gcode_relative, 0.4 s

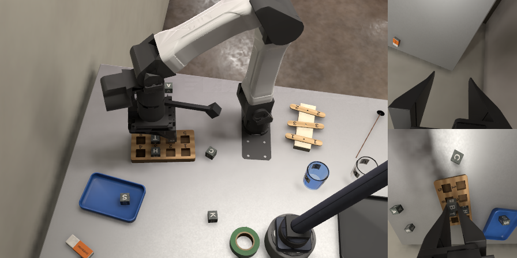R 261 -226 59, 1 -1 -100, -9 100 -1, 19. L 319 329 129, 57 -15 -81, 1 98 -18, 75. Camera 217 345 973, 0 -54 -84, -100 -4 3

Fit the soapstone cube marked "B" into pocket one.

T1 G91 G1 X-28.7 Y22.8 Z-4.2 A0.1 B0.7 C-0.4 S15.4
